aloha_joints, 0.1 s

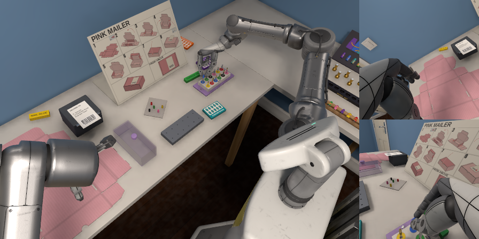R joints 64 97 -73 87 153 -58 -32, 554 -488 70, -21 51 -84, 89 45 5, 0, tips 17 40 135, 17 59 136, 7 48 69, -11 46 61. L joints 98 88 -55 109 -86 91 -134, 509 281 335, 0 0 -100, -100 0 0, 104, tips 9 10 133, 25 -112 135, 6 -113 135, -11 -113 131. Torso joints 519. Camera 143 417 977, 30 -54 -78, -82 -56 7
[1.708, 1.538, -0.962, 1.901, -1.502, 1.584, -2.340, 1.00, 0.009, 0.010, 0.133, 0.025, -0.112, 0.135, 0.006, -0.113, 0.135, -0.011, -0.113, 0.131, 1.115, 1.687, -1.282, 1.518, 2.674, -1.006, -0.564, 0.00, 0.017, 0.040, 0.135, 0.017, 0.059, 0.136, 0.007, 0.048, 0.069, -0.011, 0.046, 0.061, 0.519]

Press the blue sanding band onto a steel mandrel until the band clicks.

[1.708, 1.538, -0.962, 1.901, -1.502, 1.584, -2.340, 1.00, 0.009, 0.010, 0.133, 0.025, -0.112, 0.135, 0.006, -0.113, 0.135, -0.011, -0.113, 0.131, 1.113, 1.691, -1.282, 1.529, 2.674, -0.999, -0.562, 0.00, 0.018, 0.049, 0.131, 0.019, 0.050, 0.132, 0.007, 0.048, 0.068, -0.011, 0.046, 0.061, 0.519]
